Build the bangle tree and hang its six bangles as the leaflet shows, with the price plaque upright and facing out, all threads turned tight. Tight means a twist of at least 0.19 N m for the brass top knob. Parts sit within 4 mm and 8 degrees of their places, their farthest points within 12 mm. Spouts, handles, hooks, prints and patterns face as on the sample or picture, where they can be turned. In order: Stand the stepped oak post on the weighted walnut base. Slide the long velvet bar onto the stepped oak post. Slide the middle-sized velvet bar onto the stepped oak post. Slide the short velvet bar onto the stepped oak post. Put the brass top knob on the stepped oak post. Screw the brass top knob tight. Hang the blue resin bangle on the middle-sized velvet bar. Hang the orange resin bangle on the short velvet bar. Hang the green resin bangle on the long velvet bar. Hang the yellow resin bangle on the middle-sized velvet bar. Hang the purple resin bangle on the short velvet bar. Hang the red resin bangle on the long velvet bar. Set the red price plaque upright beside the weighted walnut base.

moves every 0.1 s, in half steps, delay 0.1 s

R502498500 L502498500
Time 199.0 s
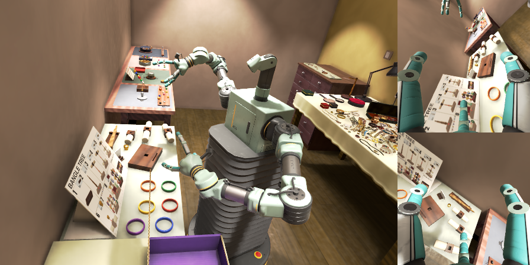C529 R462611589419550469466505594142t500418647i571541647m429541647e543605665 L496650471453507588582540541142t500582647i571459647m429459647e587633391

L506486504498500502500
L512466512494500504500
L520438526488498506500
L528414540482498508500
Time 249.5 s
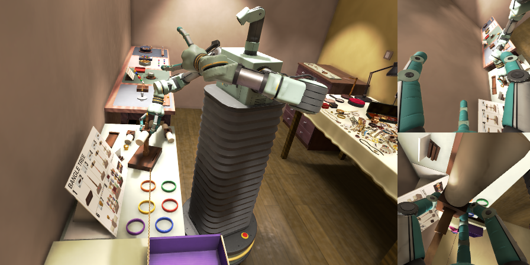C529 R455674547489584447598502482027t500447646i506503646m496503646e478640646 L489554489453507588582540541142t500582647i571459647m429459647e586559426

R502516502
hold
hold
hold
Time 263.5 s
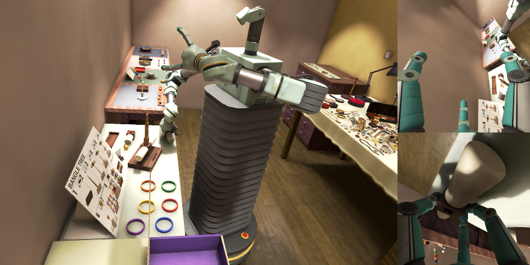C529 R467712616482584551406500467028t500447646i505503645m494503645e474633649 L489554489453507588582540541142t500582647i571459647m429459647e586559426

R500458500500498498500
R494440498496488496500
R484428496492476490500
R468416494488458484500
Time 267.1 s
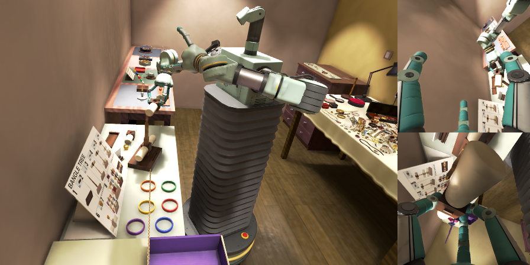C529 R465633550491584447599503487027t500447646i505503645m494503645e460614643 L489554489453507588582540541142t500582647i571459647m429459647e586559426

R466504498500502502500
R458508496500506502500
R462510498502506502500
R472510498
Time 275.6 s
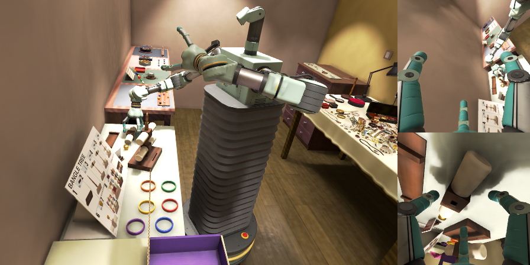C529 R421709601500594466600500501099t500441647i549529646m451528646e481638654 L489554489453507588582540541142t500582647i571459647m429459647e586559426

R502516498t500503500i495497500m505497500
R502508500t500503500i495497500m505497500
Rt500503500
R502500500t500503500i495497500m504498500
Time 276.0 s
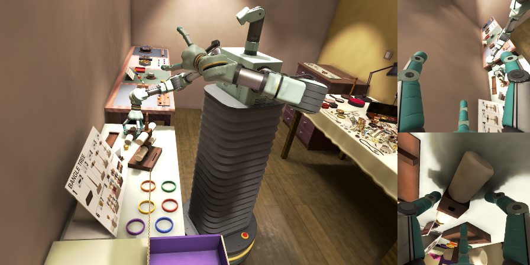C529 R421712601500594466600500501089t500444647i545526646m456526646e482639652 L489554489453507588582540541142t500582647i571459647m429459647e586559426

R502500500t500503500i496497500m504498500
R502502500t500504500i496497500m504498500
Rt500499500i496498500m504497500
Ri496498500m504497500
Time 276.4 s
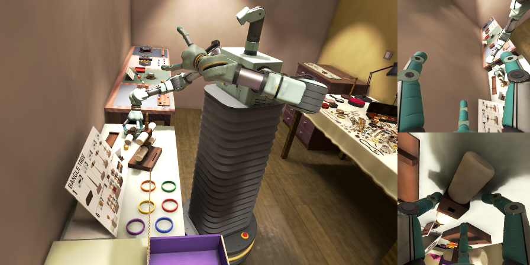C529 R421712601500594466600500501080t500448647i540523646m460523646e482640652 L489554489453507588582540541142t500582647i571459647m429459647e586559426

R502500502t500498500i496498500m504498500
Ri496498500m504498500
R502498500i496498500m504498500
Ri496498500m504498500
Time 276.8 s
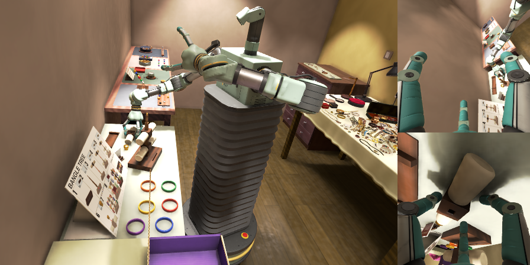C529 R421713601500594466600500501075t500446647i536521646m464521647e482640652 L489554489453507588582540541142t500582647i571459647m429459647e586559426

Ri496498500m504498500
Ri496498500m504498500
Ri496498500m504498500
Ri496497500m504497500
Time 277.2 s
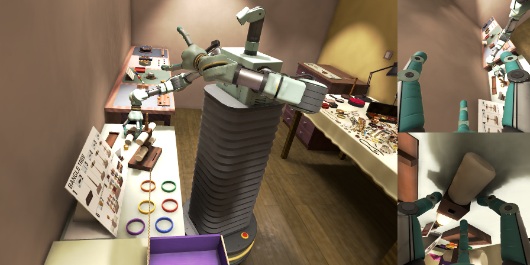C529 R421713601500594466600500501069t500446647i532518646m468518647e482640652 L489554489453507588582540541142t500582647i571459647m429459647e586559426

Ri496497500m504497500
Ri496498500m504498500
Ri496498500m504498500
Ri496498500m504498500
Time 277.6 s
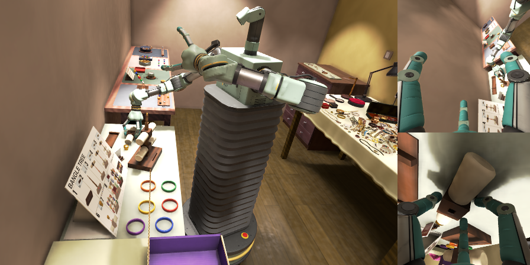C529 R421713601500594466600500501062t500446647i527516646m473516647e482640652 L489554489453507588582540541142t500582647i571459647m429459647e586559426

Ri496498500m504498500
Ri496498500m504498500
Ri496498500m504498500
Ri496498500m504498500
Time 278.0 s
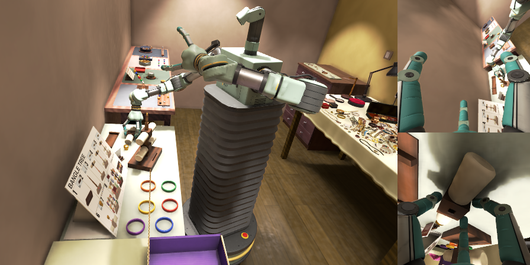C529 R421713601500594466600500501054t500446647i522513646m478513647e482640652 L489554489453507588582540541142t500582647i571459647m429459647e586559426

Ri496497500m504497500
Ri496497500m504497500
Ri496497500m504497500
Ri496498500m504498500
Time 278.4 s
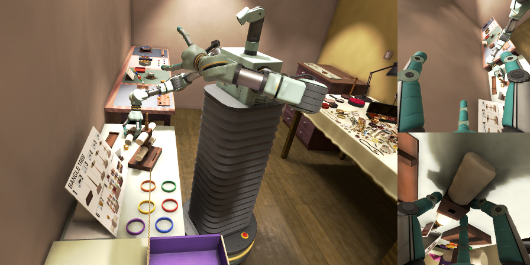C529 R421713601500594466600500501047t500446647i518510647m482510647e482640652 L489554489453507588582540541142t500582647i571459647m429459647e586559426

Ri496498500m504498500
Ri496498500m505498500
Ri496498500m505498500
Ri495497500m505497500
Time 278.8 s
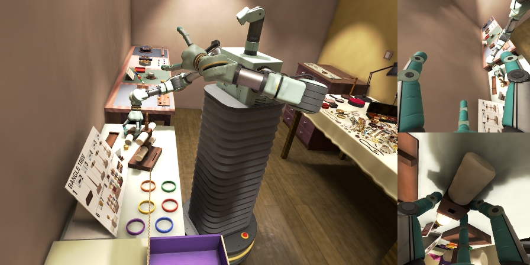C529 R421713601500594466600500501042t500446647i514508647m486508647e482640652 L489554489453507588582540541142t500582647i571459647m429459647e586559426

Ri495497500m505497500
Ri495497500m505497500
Ri495497500m505497500
Ri495497499m505496499
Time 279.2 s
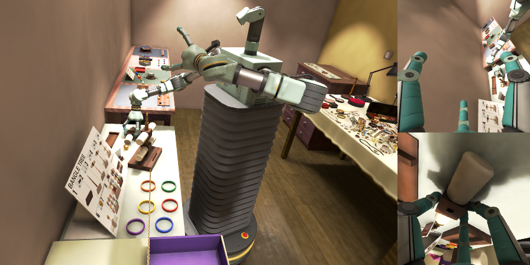C529 R421713601500594466600500501035t500445647i510506647m491506647e482640652 L489554489453507588582540541142t500582647i571459647m429459647e586559426

Rm502499499
Rt500510499i490494493m510494493
Rt500520498i482489486m519489486
R502494502t500527496i475485479m525485479
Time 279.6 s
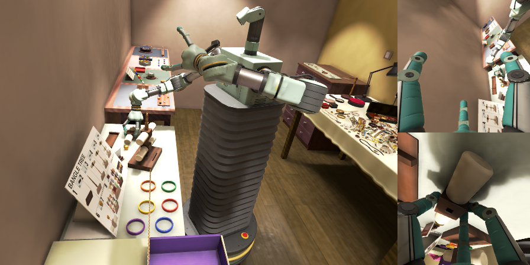C529 R421713601500594466600500501030t500446646i506504646m494504646e482640652 L489554489453507588582540541142t500582647i571459647m429459647e586559426

R502478502t500525496
R502458500t500525496i476486480m525485480
R502430498502500500500
R504408492504500498500
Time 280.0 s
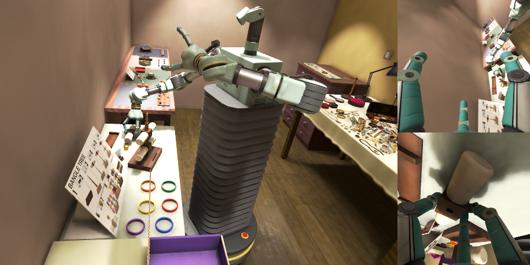C529 R421709601500594466600500501027t500447646i505504646m495504645e482639653 L489554489453507588582540541142t500582647i571459647m429459647e586559426

R508382484506500496500
R512362474506500494500
R516350466506500494500
R522348460506500494500
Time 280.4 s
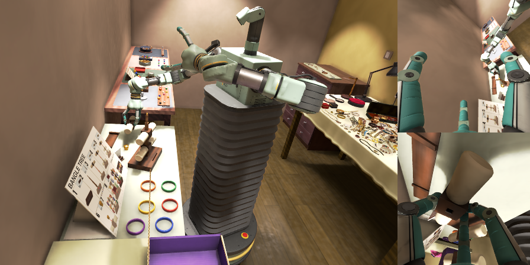C529 R422689598502595469600498501027t500447646i506504646m495504646e478630658 L489554489453507588582540541142t500582647i571459647m429459647e586559426

R528350454506500494500
R534352448506502494500
R540356442506502494500
R549360438504502496500
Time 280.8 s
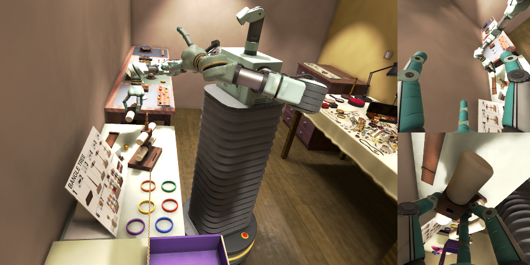C529 R427664590505596472600495500027t500447646i506504646m495504646e471618659 L489554489453507588582540541142t500582647i571459647m429459647e586559426

R557366432504504498500
R567374427502504498500
R577388421500506500500
R589402415498508500500
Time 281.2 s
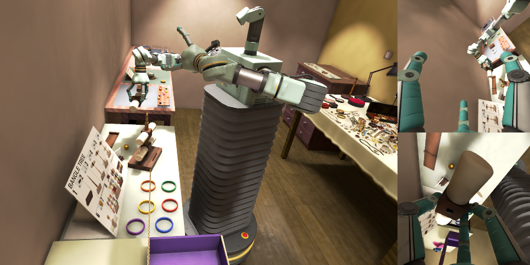C529 R436642578506597475600494497027t500447646i506504646m495504646e463606654 L489554489453507588582540541142t500582647i571459647m429459647e586559426

R599424407496510502500e461464434
R607446405494512504500e463476424
R607476407492512508500e469496422
R597500415490514510500e477514424
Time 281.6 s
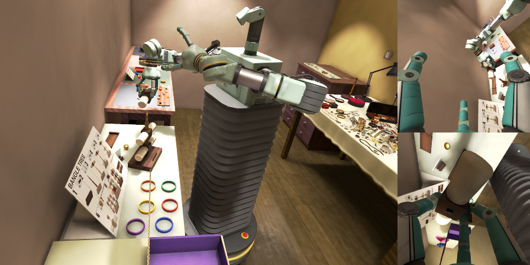C529 R453630562502596472600496492027t500447646i506504646m495504646e456599645 L489554489453507588582540541142t500582647i571459647m429459647e587559426

R569516433488512508500e487522440
R540522450488512508500e494530456
R518518474
hold
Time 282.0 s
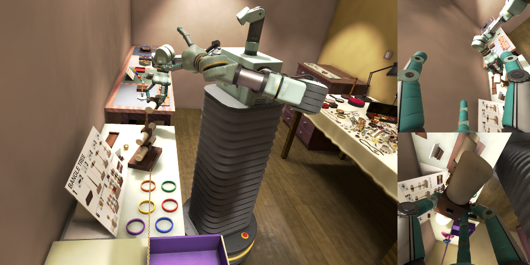C529 R463632550494594467599501485027t500447646i506504646m495504646e453601634 L489554488453507588582540541142t500582647i571459647m429459647e586559426

hold
hold
hold
R484500500
R468502496500502502500
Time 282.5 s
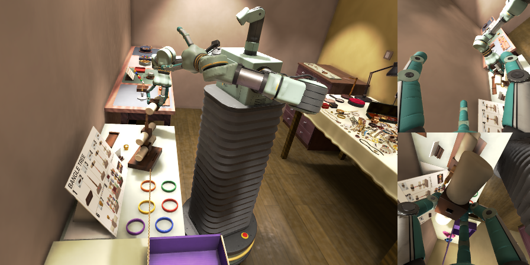C529 R464633549494594466599501484027t500447646i506504646m495504646e453603633 L489554489453507588582540541142t500582647i571459647m429459647e587559426

R460506496500502504500
R464508496502502506500
R472510498
R482512500
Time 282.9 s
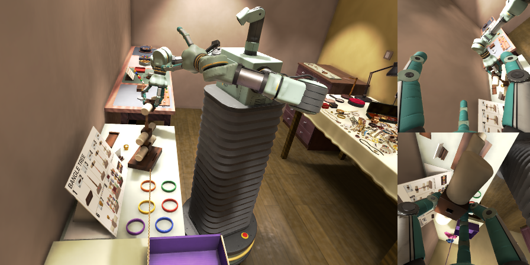C529 R457635548491594467598503483027t500447646i506504646m495504646e454604632 L489554489453507588582540541142t500582647i571459647m429459647e587559426

R490512502
R496512502
R500512502
R502514502
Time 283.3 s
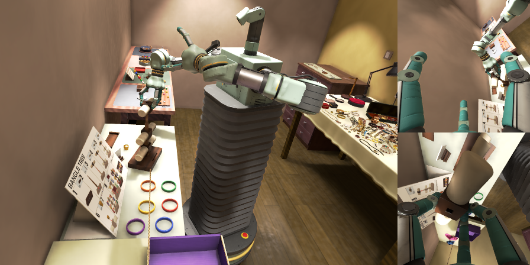C529 R455637548491594467598504483027t500447646i506504646m495504646e454607632 L489554489453507588582540541142t500582647i571459647m429459647e587559426

R502514502
R502512502
R502512502
R502512502
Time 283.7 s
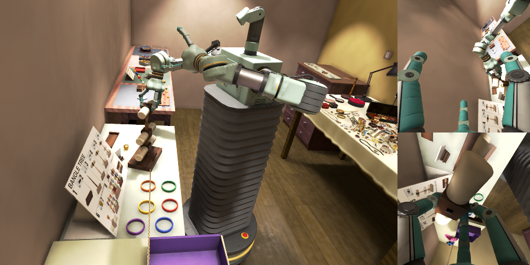C529 R455640548491594467598504483027t500447646i506504646m495504646e455608633 L489554489453507588582540541142t500582647i571459647m429459647e587559426

R502514502
R500512502
R502508502
hold
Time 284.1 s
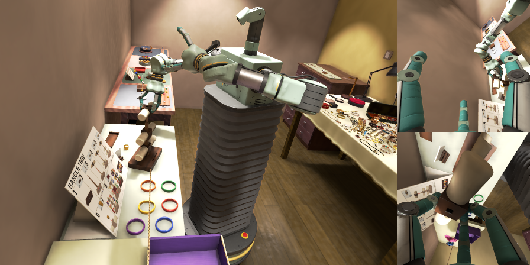C529 R455643548491594467598504483027t500447646i506504646m495504646e456610633 L489554489453507588582540541142t500582647i571459647m429459647e587559426

hold
hold
R502516502500502500500e508524496
R502534500500504500500
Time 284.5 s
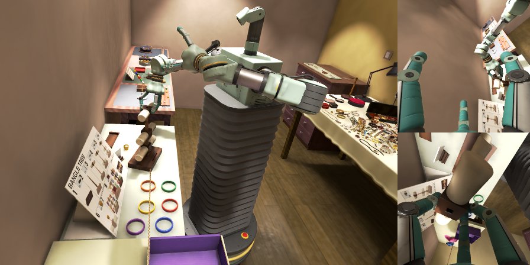C529 R455643548491594467598504483027t500447646i506504646m495504646e456611633 L489554489453507588582540541142t500582647i571459647m429459647e587559426

R502544500
R500542502
R502532502498502500500
R502524502
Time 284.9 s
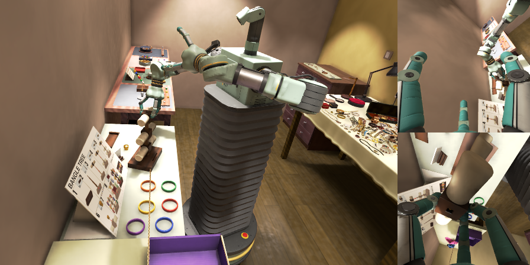C529 R455651547490594467598503481027t500447646i506504646m495504646e458617633 L489554489453507588582540541142t500582647i571459647m429459647e587559426

hold
R502504502
hold
hold
Rt500513499i487492491m513492491
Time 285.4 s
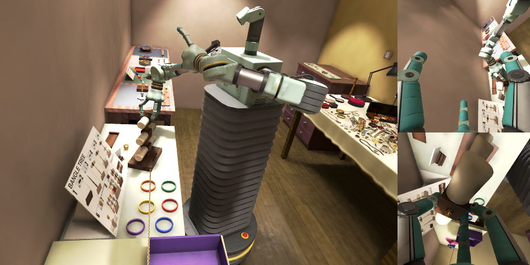C529 R455653547490594467598503480027t500447646i506504646m495504646e459619634 L489554489453507588582540541142t500582647i571459647m429459647e587559426

R502496502t500501500i499500500m501500500
Rt500498500i501501500m499501500
Rt500497500i502501500m498501500
Rt500497500i503501499m497501499
Rt500493500i510505500m490505500
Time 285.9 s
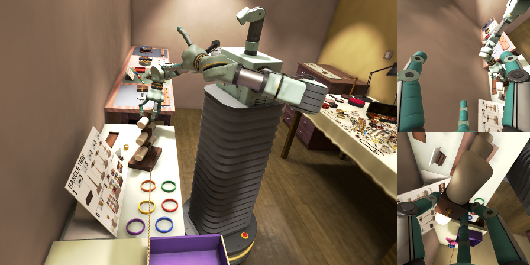C529 R455653547490594467598503480032t500444647i508505646m493505646e459619634 L489554489453507588582540541142t500582647i571459647m429459647e587559426

Rt500485500i525514501m475514501
Rt500480500i538522501m462521501
Rt500480499i536521500m463521500
Rt500491500i524514499m475514499
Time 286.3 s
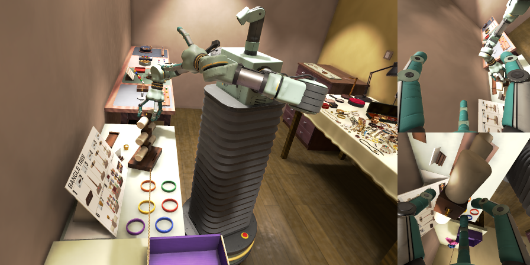C529 R455653547490594467598503480072t500430647i528516647m473516647e459619634 L489554489453507588582540541142t500582647i571459647m429459647e587559426

Rt500499500
Rt500505500
Rt500507500i502501500m498501500
Rt500507500
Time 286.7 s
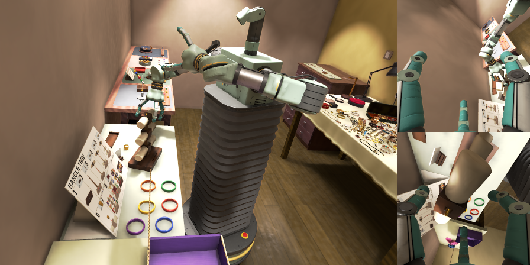C529 R455653547490594467598503480114t500423647i551530647m449530647e459619634 L489554489453507588582540541142t500582647i571459647m429459647e587559426

Rt500507500
Rt500507500
Rt500507500
Rt500507500
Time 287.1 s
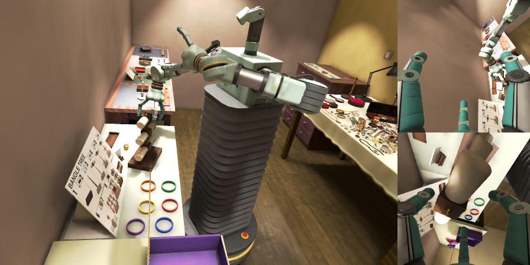C529 R455653547490594467598503480109t500432647i552530647m448530647e459619634 L489554489453507588582540541142t500582647i571459647m429459647e587559426

Rt500506500
Rt500504500
R502496502
Rt500501500
hold
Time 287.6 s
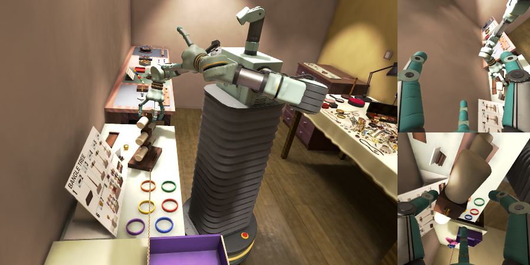C529 R455653547490594467598503480104t500439647i552530647m448530647e459619634 L489554489453507588582540541142t500582647i571459647m429459647e587559426

R502496502
R502488506
R504476510
R504464514
R506458516
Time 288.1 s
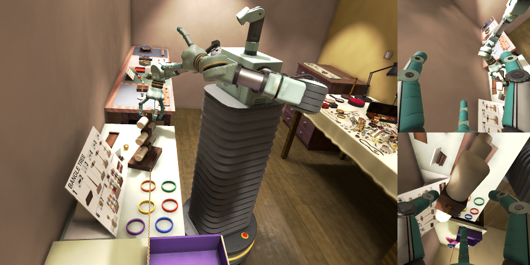C529 R455651548490594466598503480104t500440647i552530647m448530647e459618634 L489554489453507588582540541142t500582647i571459647m429459647e587559426

R506452518
R508448520
R502440524
R492436532
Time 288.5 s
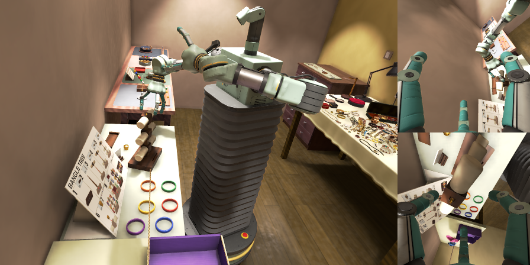C529 R456643551490594466598503480104t500440647i552530647m448530647e457612636 L489554489453507588582540541142t500582647i571459647m429459647e587559426

R464446540502500496500t500508500i493496500m507496500
R426468547506502490500t500512500i490494500m510494500e502476524
R396504549512504484500i490494500m510494500e504498514
R382538547514504480500t500507500i490494500m510494500
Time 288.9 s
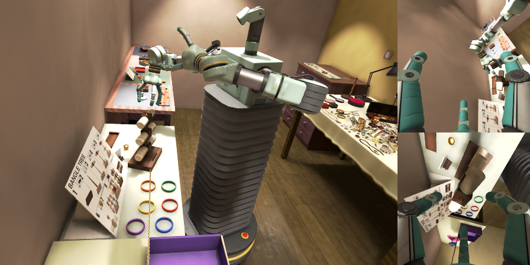C529 R448635558493595469598501479088t500448647i545526647m455526647e456604641 L489554489453507588582540541142t500582647i571459647m429459647e587559426

R384570541516502480500t500504500i490494500m510494500
R394592533518500484500t500503500i490494500m510494500
R410610527518496488500t500511500i496497500m504497500
R424622523518492492500t500511500i495497500m505497500
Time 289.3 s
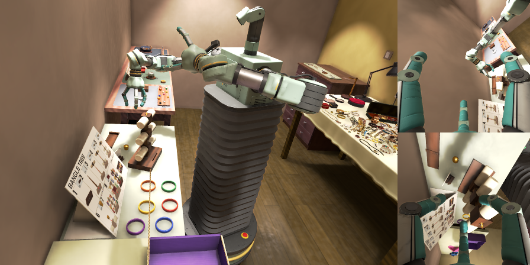C529 R428647565504597478597491478067t500454647i534520647m466520647e457607639 L489554489453507588582540541142t500582647i571459647m429459647e586559426

R440632519518490498500t500503500i495497499m505497499
R454638514518486502500t500508498i484491496m516491496
R468642508518484506500t500504499i496498499m504498499
R480646506516484510500t500512497i490495497m510495497
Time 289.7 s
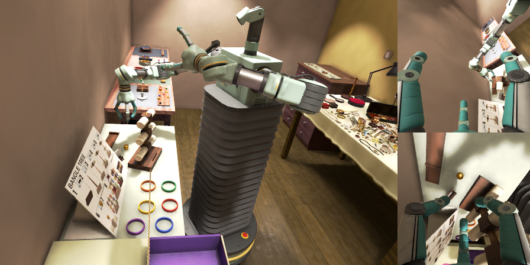C529 R418670568508599488598490484047t500464646i525514645m475514645e457617631 L489554489453507588582540541142t500582647i571459647m429459647e587559426

R490640502514484512500t500499501i507504502m493504502
R498626502512484512500
R502602500510486512500
R504576500508490510500
